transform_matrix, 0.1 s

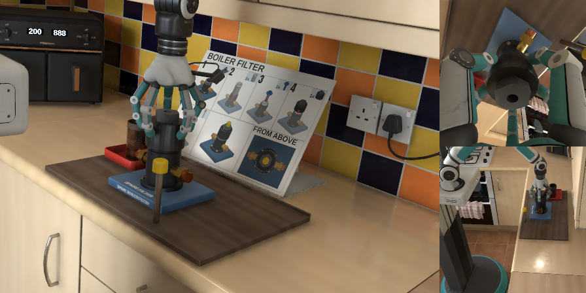R 575 207 164, 0 -1 -100, -96 29 0, 85, tips 0 -50 146, 48 -15 146, 30 41 147, -30 41 146, -48 -16 147. Base. Camera -62 -680 477, 63 71 -30, 76 -64 11
matrix: -0.289 -0.957 -0.003 0.575 -0.957 0.289 -0.006 0.207 0.006 0.002 -1.000 0.164; gripper: 0.085; thumb: 0.000 -0.050 0.146; index: 0.048 -0.015 0.146; middle: 0.030 0.041 0.147; ring: -0.030 0.041 0.146; little: -0.048 -0.016 0.147
base: 0.000 0.000 0.000

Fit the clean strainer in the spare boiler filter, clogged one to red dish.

matrix: -0.291 -0.957 -0.003 0.575 -0.957 0.291 -0.006 0.207 0.006 0.002 -1.000 0.164; gripper: 0.077; thumb: 0.000 -0.046 0.146; index: 0.044 -0.014 0.146; middle: 0.027 0.037 0.147; ring: -0.027 0.037 0.146; little: -0.043 -0.014 0.147
